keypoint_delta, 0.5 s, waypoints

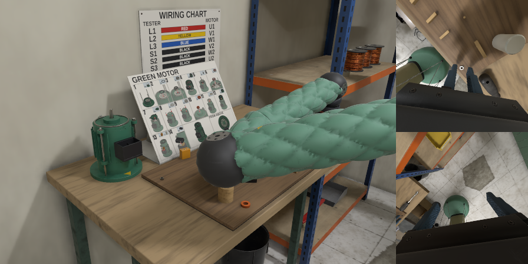R 901 163 1300, 0 100 0, 96 0 29, 110. L 405 451 959, 0 100 0, 6 0 100, 23. Base. Camera 1296, 0 38 93, 100 0 0

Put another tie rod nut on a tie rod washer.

R500500500499500500499500500 L500522500499500500501500500 B500500500
